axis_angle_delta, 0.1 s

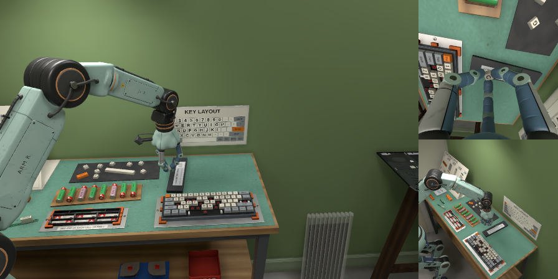R 495 -242 87, 0 0 -100, 99 -14 0, 14, tips 0 -16 146, 12 7 146, -13 8 147. Base. Camera -372 -505 716, 86 11 -50, 14 -99 1

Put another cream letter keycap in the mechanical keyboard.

position: -4.6 -3.7 -0.1; rotation: 0.02 0.04 -1.00 12.3; gripper: 0.0; thumb: 0.0 0.3 -0.1; index: -0.3 -0.2 -0.2; middle: 0.3 -0.3 -0.2
base: 0.0 0.0 0.0
